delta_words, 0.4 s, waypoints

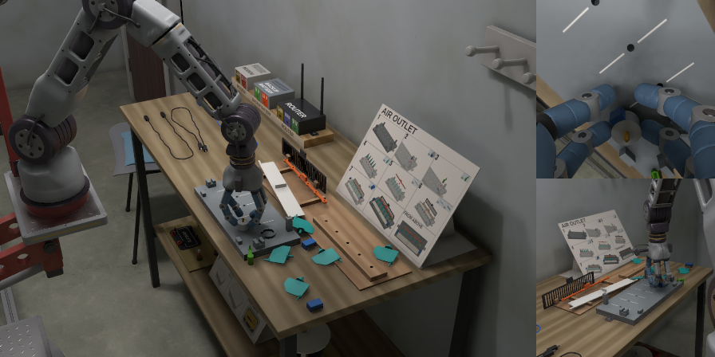R -70 932 1340, 0 100 0, 98 0 -19, 15, tips 18 -15 146, 18 15 146, -18 20 148, -18 -20 147. Base. Camera 980, -1 52 85, 100 1 0

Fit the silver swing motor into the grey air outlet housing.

R up 3 tipaway 0 open 2t500499500i500501500m500492498r500507499 B500500500
